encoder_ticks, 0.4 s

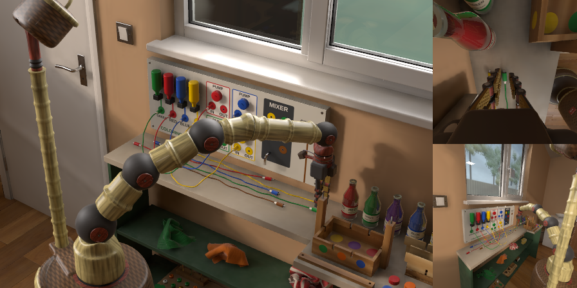R joints 15 43 14 48 2 73 52, 796 -193 58, 5 2 -100, -92 -38 -5, 20. Torso joints 16. Base. Camera -513 -1530 1346, 47 73 -50, 84 -54 0
2217,2534,2204,2591,2071,2881,2640,20,16,0,0,2048

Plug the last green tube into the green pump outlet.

2190,2523,2223,2618,2052,2864,2661,20,16,0,0,2048
